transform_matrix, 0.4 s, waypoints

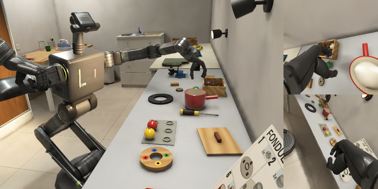R 385 -466 1084, 0 0 -100, 57 82 0, 1, tips 18 34 107, 19 59 108, 7 43 74, -10 40 66, -22 39 60. L 620 410 934, -1 -1 -100, -58 -81 1, 61, tips 15 -12 124, 24 -88 126, 6 -87 125, -10 -40 65, -21 -39 59. Base. Camera 1051 -826 1316, -53 77 -35, 83 55 -5
right matrix: -0.821 0.570 -0.001 0.385 0.570 0.821 -0.001 -0.466 0.000 -0.001 -1.000 1.084; gripper: 0.001; thumb: 0.018 0.034 0.107; index: 0.019 0.059 0.108; middle: 0.007 0.043 0.074; ring: -0.010 0.040 0.066; little: -0.022 0.039 0.060
left matrix: 0.813 -0.582 -0.008 0.620 -0.582 -0.813 -0.008 0.410 -0.002 0.011 -1.000 0.934; gripper: 0.061; thumb: 0.015 -0.012 0.124; index: 0.024 -0.088 0.126; middle: 0.006 -0.087 0.125; ring: -0.010 -0.040 0.065; little: -0.021 -0.039 0.059
base: 0.000 0.000 0.000

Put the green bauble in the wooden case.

right matrix: -0.821 0.570 -0.001 0.384 0.570 0.821 0.000 -0.467 0.001 0.000 -1.000 1.083; thumb: 0.018 0.035 0.107; index: 0.019 0.058 0.108; middle: 0.006 0.043 0.073; little: -0.021 0.039 0.060
left matrix: 0.951 -0.309 -0.003 0.647 -0.309 -0.951 -0.002 0.482 -0.003 0.003 -1.000 0.933; gripper: 0.062; thumb: 0.015 -0.008 0.124; index: 0.024 -0.085 0.126; middle: 0.006 -0.085 0.125; ring: -0.010 -0.040 0.067; little: -0.021 -0.040 0.060
